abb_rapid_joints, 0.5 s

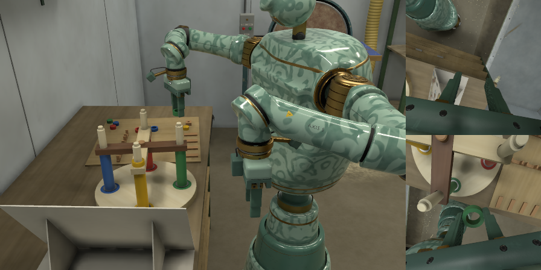R joints 102 55 -89 128 136 -114 103, 360 -214 269, 0 0 -100, 15 -99 0, 34. L joints 101 76 -83 118 143 -127 -110, 378 372 295, -1 1 -100, 31 95 1, 44. Torso joints 390. Base. Camera 685 926 769, -30 -84 -45, -94 35 -2
T_ROB_R: MoveAbsJ [102.3,55.1,-88.6,128.4,135.9,-114.2,102.8], vmax, fine, tool0;
T_ROB_R: g_MoveTo 34.3;
T_ROB_L: MoveAbsJ [101.1,76.2,-83.0,117.7,142.6,-127.2,-110.3], vmax, fine, tool0;
T_ROB_L: g_MoveTo 44.1;
Set_torso [389.7];
Set_base [0.0,0.0,0.0];

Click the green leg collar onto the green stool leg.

T_ROB_R: MoveAbsJ [106.2,38.2,-89.0,118.1,139.0,-113.2,106.0], vmax, fine, tool0;
T_ROB_R: g_MoveTo 0.0;
T_ROB_L: g_MoveTo 44.6;
Set_base [-0.1,0.2,0.0];
